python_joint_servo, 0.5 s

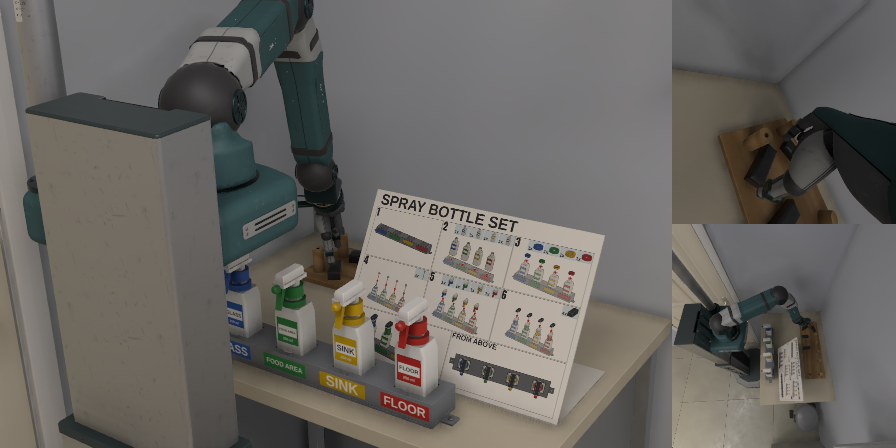R joints -19 71 93 -21 -11, 605 195 62, 5 -10 -99, 89 46 0, 50, tips 15 2 124, 15 91 126, 6 44 74. Torso joints 864. Base. Camera -919 -945 889, 74 55 -38, 58 -81 -4
arm.servo_j([-0.330, 1.241, 1.622, -0.372, -0.190])
arm.gripper.move(0.050)
arm.move_thumb(0.015, 0.002, 0.124)
arm.move_index(0.015, 0.091, 0.126)
arm.move_middle(0.006, 0.044, 0.074)
torso.move(0.864)
base.move(0.000, 0.000, 0.000)

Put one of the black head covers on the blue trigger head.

arm.servo_j([-0.338, 1.321, 1.571, -0.413, -0.266])
arm.move_middle(0.006, 0.044, 0.075)
